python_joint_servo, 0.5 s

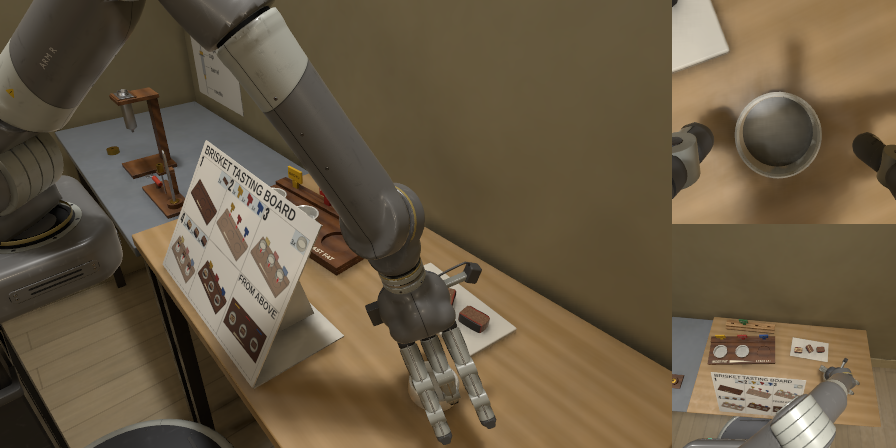R joints 51 40 -2 104 17 20 44, 464 -489 79, 27 -21 -94, -53 -85 3, 101, tips 0 -63 176, 30 125 157, 0 61 178, -30 124 158. Torso joints 833. Base. Camera 34 -770 651, 54 65 -54, 76 -65 -1
arm.servo_j([0.892, 0.707, -0.034, 1.816, 0.293, 0.349, 0.770])
arm.gripper.move(0.101)
arm.move_thumb(0.000, -0.063, 0.176)
arm.move_index(0.030, 0.125, 0.157)
arm.move_middle(0.000, 0.061, 0.178)
arm.move_ring(-0.030, 0.124, 0.158)
torso.move(0.833)
base.move(0.000, 0.000, 0.000)

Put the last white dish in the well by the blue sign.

arm.servo_j([0.906, 0.741, -0.014, 1.816, 0.310, 0.301, 0.768])
arm.gripper.move(0.093)
arm.move_thumb(0.000, -0.059, 0.176)
arm.move_index(0.030, 0.124, 0.157)
arm.move_middle(0.000, 0.057, 0.178)
